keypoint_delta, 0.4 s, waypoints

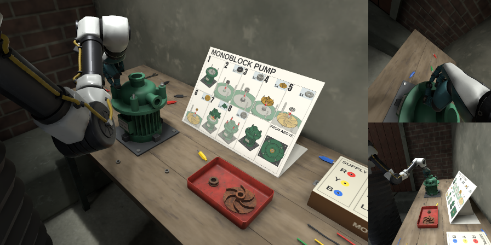R -234 401 797, 10 100 -1, -56 6 83, 8, tips 18 30 106, 18 64 108, 6 43 70, -10 41 62, -22 39 56. Base. Camera 592, -1 57 82, 100 1 0

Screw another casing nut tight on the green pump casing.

R500499501504500520489500482t499501500i501495500m500501504r500500504l500500503 B500500500
